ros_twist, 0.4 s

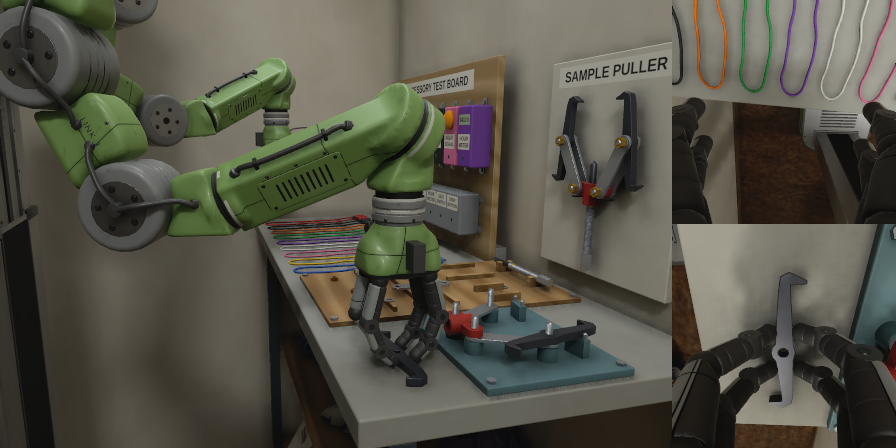R 392 -315 8, 0 0 -100, 100 1 0, 12, tips 18 -13 147, 18 15 147, -18 15 147, -18 -14 147. L 393 355 119, 0 0 -100, 0 -100 0, 126, tips 18 74 147, 18 -74 147, -18 -74 147, -18 74 147. Base. Camera 153 -828 259, 30 94 -18, 95 -31 -1

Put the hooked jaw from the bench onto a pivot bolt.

right_twist: {linear: {x: 0.001, y: -0.002, z: 0.035}, angular: {x: 0.00, y: 0.00, z: 0.00}}
right_gripper: {position: 0.000}
right_thumb: {thumb_x: 0.000, thumb_y: 0.036, thumb_z: -0.018}
right_index: {index_x: 0.000, index_y: -0.052, index_z: -0.026}
right_middle: {middle_x: 0.000, middle_y: -0.048, middle_z: -0.026}
right_ring: {ring_x: 0.000, ring_y: 0.049, ring_z: -0.029}
left_twist: {linear: {x: 0.000, y: 0.000, z: 0.000}, angular: {x: 0.00, y: 0.00, z: 0.00}}
left_gripper: {position: 0.126}
left_thumb: {thumb_x: 0.000, thumb_y: 0.000, thumb_z: 0.000}
left_index: {index_x: 0.000, index_y: 0.000, index_z: 0.000}
left_middle: {middle_x: 0.000, middle_y: 0.000, middle_z: 0.000}
left_ring: {ring_x: 0.000, ring_y: 0.000, ring_z: 0.000}
cmd_vel: {linear: {x: 0.000, y: 0.000}, angular: {z: 0.000}}
